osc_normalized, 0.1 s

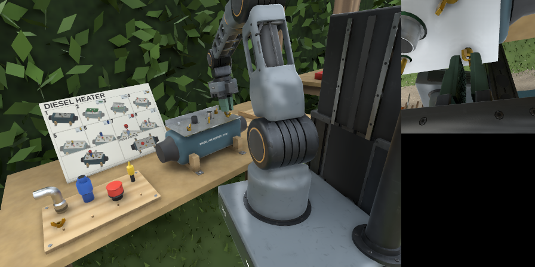R 47 -397 168, -8 19 -98, -92 -38 0, 10. Base. Camera 308 394 429, -17 -90 -40, -97 22 -8

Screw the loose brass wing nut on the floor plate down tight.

[-0.035, -0.010, 0.016, 0.128, 0.050, -0.010, 1.00, 0.000, 0.000, 0.000]
